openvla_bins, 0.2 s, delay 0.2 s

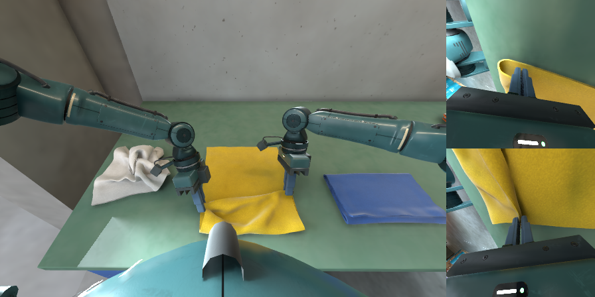R 192 123 515, 0 95 30, 1 -30 95, 5. L -59 160 481, 23 93 29, 20 -33 92, 3. Base. Head 0 45. Camera 1285, 0 -71 -71

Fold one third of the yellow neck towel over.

128 128 128 128 128 128 16 128 128 128 128 128 128 0 128 128 128 128 128
